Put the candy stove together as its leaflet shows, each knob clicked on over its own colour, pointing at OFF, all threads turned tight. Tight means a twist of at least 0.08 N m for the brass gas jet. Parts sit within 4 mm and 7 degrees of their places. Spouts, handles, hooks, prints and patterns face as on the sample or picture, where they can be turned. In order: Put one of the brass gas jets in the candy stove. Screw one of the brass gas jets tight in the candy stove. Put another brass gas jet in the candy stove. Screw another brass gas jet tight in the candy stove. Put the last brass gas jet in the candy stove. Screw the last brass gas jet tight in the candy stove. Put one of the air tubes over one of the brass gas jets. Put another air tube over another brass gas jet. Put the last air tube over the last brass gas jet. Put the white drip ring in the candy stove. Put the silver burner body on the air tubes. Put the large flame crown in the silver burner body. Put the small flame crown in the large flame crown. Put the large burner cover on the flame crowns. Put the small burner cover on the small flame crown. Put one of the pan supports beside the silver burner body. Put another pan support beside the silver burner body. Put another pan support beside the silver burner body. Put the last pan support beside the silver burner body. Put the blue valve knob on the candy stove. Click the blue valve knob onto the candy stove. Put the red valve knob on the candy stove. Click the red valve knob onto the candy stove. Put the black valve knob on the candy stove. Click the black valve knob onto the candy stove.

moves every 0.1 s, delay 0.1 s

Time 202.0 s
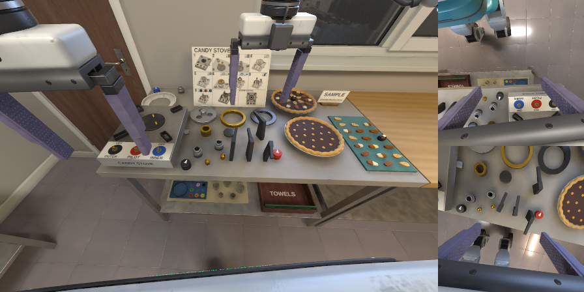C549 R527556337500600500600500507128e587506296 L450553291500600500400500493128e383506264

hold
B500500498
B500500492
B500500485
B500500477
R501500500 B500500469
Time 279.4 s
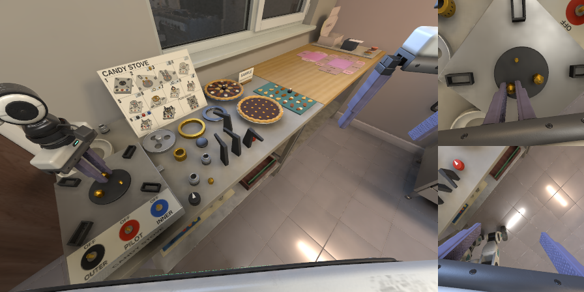C549 R588557309500600500596500473128e632521257 L410606308500600500495500400018e367532246

L500501500500552500500
L500501500500554501500
L500501500500555500500e500498500
L500501500501555500500
L500501500501555500500
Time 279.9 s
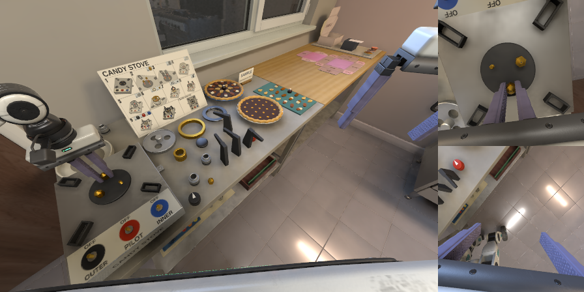C549 R588557309500600500596500473128e632521257 L410606308501600500415501447018e367531246

L500501500501555500500
L500501500501555500500
L500501500501555500500e500499499
L500501500501555500500
L500501500501556500500
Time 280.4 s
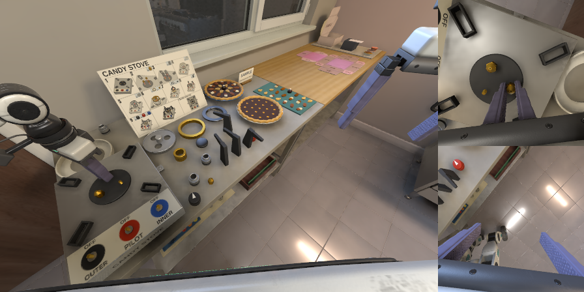C549 R588557309500600500596500473128e632521257 L410606308500600500411500546018e367531246

L500501500501556500500
L501501500501555500500e500498499
L501501500501555500500
L501501500501555499500
L501501500501555499500
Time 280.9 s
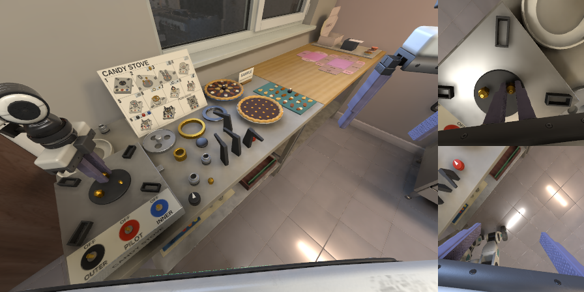C549 R588557309500600500596500473128e632521257 L410606308500600500496500600018e367531246

L501501500501555500500
L501501500500555499500e499498498
L501501500500555499500
L500501500500555500500
L500501500500556499500
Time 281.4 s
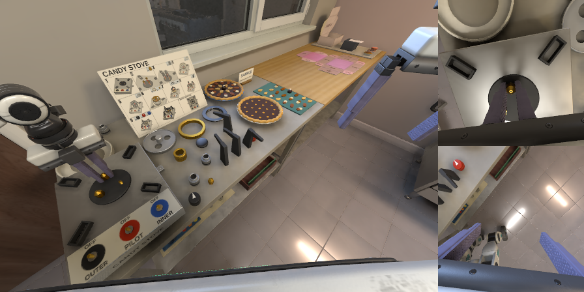C549 R588557309500600500596500473128e632521257 L410607308500600500584500554018e367532246

L500501500500555499500
L500501500500550500500e499498498
L500501500500543500500
L500501500500527500500
L500501500500511500500
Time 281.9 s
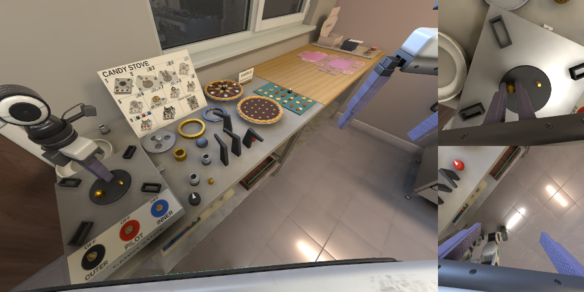C549 R588557309500600500596500473128e632522257 L410607308500600500593500462018e367532246

hold
hold
L500501500500499500513
hold
hold
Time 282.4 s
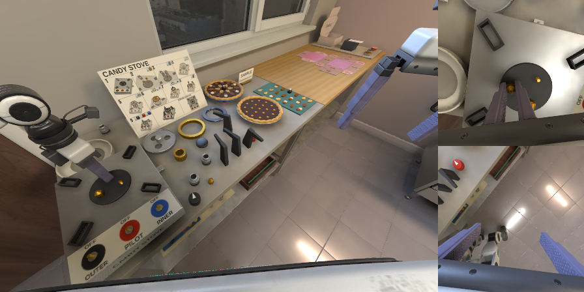C549 R588557309500600500596500473128e632522257 L410607308500600500589500453018e367532246

L500500500
L500499500500498500500
L500499500500484500500
L500500500500466500500
L500500500500454500500
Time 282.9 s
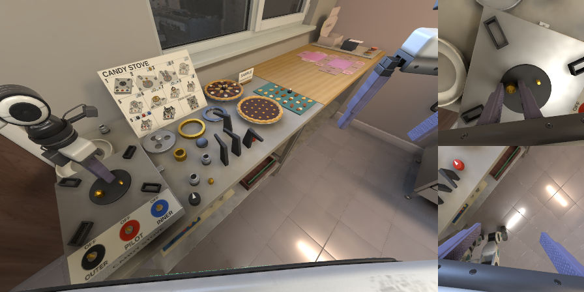C549 R588557309500600500596500473128e632522257 L410607308500600500595500469031e367532246

L500500500500448500500e500497499
L500500500500446500500
L500500501500445500500
L500500500500445500500
L500500500500445500500
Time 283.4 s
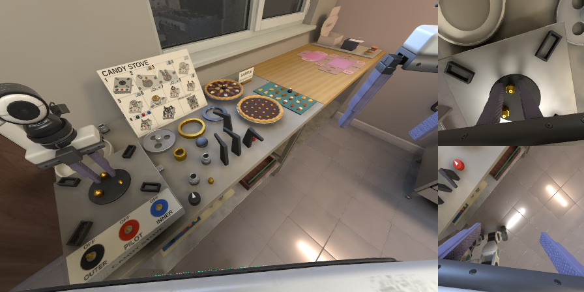C549 R588556309500600500596500473128e632521257 L410606308500600500578500563031e367531246

L500500500500445500500e500498500
L500500500500445500500
L500500500500445500500
L500501499500445500500
L500500500500445500500e500499500
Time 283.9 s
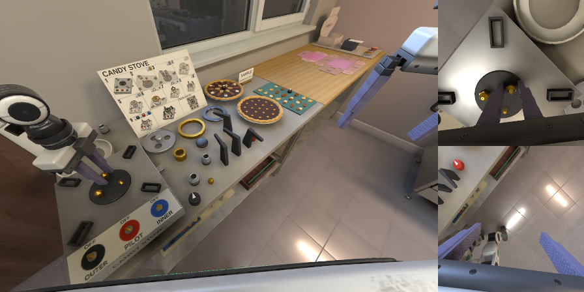C549 R588557309500600500596500473128e632521257 L410607308500600500485500599031e367532246

L500500500500445500500
L500500500500444500500
L500500500500444499500e500499499
L500500500500445499500
L500500500499445500500
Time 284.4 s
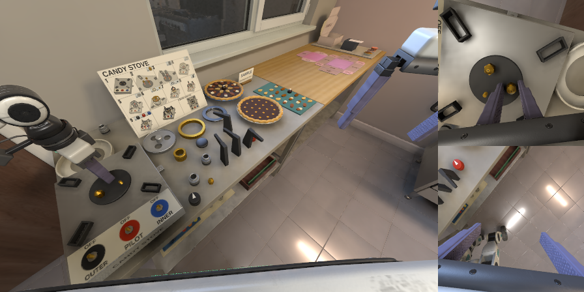C549 R588557309500600500596500473128e632521257 L410607308500600501407500536031e367532246

L500500500499445500500e501497502
L500500500500445500500
L500499500500445500500
L500500500500445500500
L500500500500445500500
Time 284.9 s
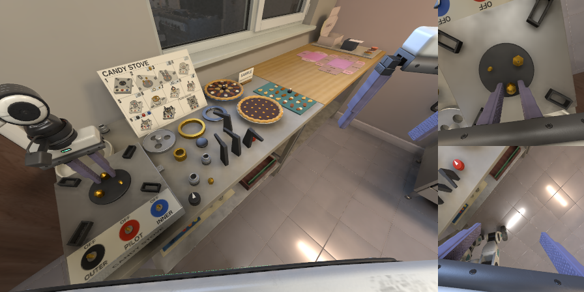C549 R588557309500600500596500473128e632521257 L410606308500600500422500438031e367531246

L500500500500446499500e500498499
L500500500500450499500
L500500500500457500500
L500500500500473500500
L500500500500489500500
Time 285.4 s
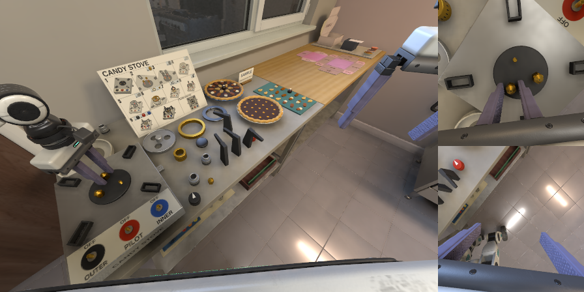C549 R588557309500600500596500473128e632521257 L410606308500600500500500400031e367531246

hold
L500500500500500500469
hold
hold
hold
hold
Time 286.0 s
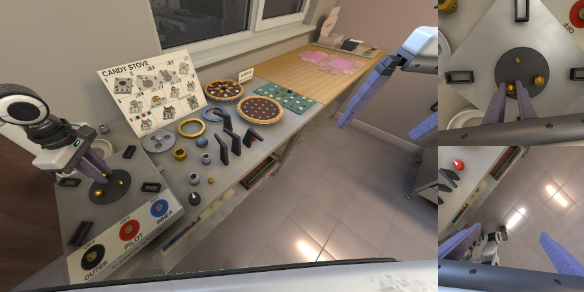C549 R588557309500600500596500473128e632521257 L410606308500600500505500400018e367531246

hold
L500500500500502500500
L500500500500516500500
L500500500500533500500
L500500500500546500500e500499500
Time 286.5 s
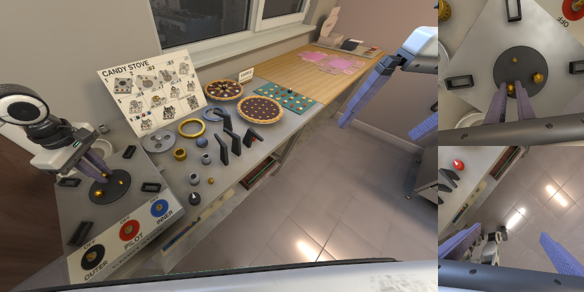C549 R588557309500600500596500473128e632521257 L410606308500600500488500401018e367531246

L500500500500552500500
L500500500500554500500
L500500500500555500500
L500500500501555500500e500499499
L500500500501555500500
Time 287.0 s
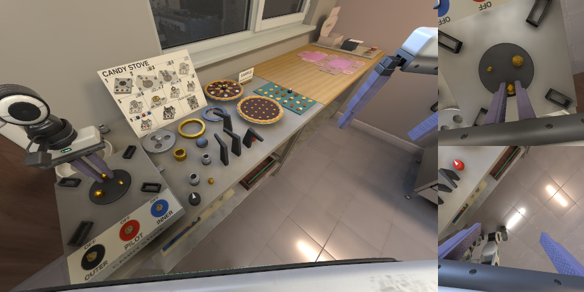C549 R588557309500600500596500473128e632521257 L410607308500600500410500456018e367532246

L500500500500555500500
L500500500500555500500e500499500
L500500500501556500500
L500500500501556500500
L500501500501555500500
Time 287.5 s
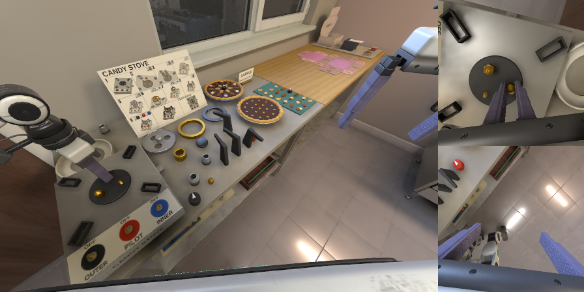C549 R588557309500600500596500473128e632521257 L410607308500600500417500556018e367532246

L500501500501555500500e500499499
L500501500500555500500
L500501500500555500500
L500501500501555500500
L500501500501555500500e500499499
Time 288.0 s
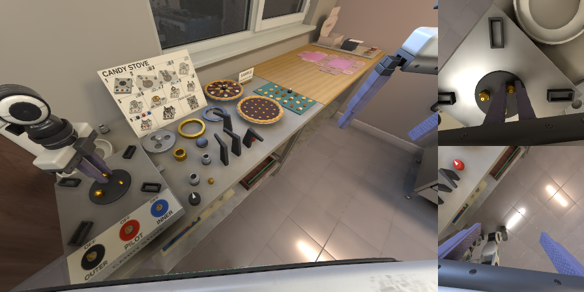C549 R588557309500600500596500473128e632521257 L410607308500600500506500600018e367532246

L500501500500555500500
L501501500500555500500
L500501500500555500500
L500501500500556499500e500499499
L500501500500556500500
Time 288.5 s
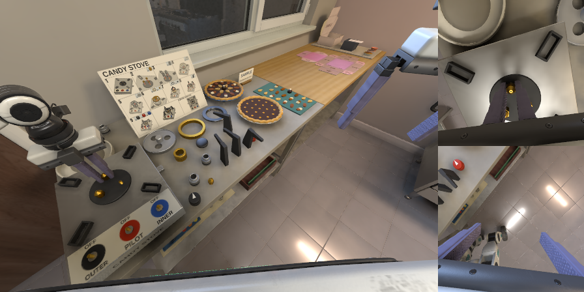C549 R588557309500600500596500473128e632521257 L410607308500600500589500545018e367532246

L500501500500555500500
L500501500500550499500
L500501500500542500500
L500501500500527500500
hold
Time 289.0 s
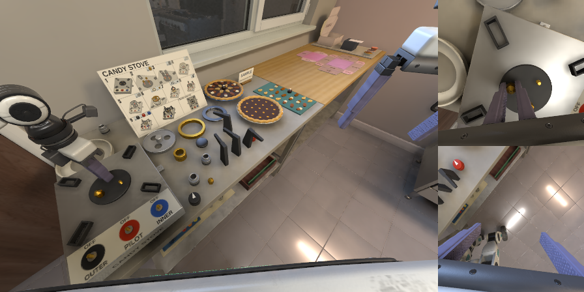C549 R588557309500600500596500473128e632521257 L410607308500600500591500458018e367532246

hold
L500500500500500500513
hold
hold
hold
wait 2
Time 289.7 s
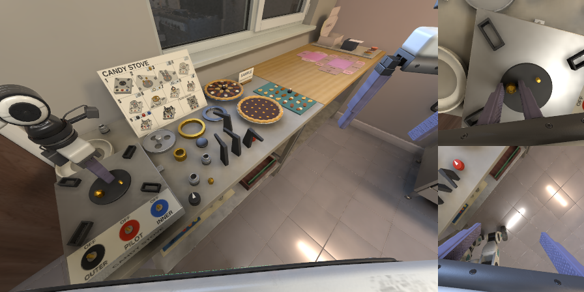C549 R588557309500600500596500473128e632521257 L410607308500600500589500454031e367532246

L500500500500499500500
L500500500500485500500e501496501
L500500500500466500500
L500500500500454500500
L500500500500448500500
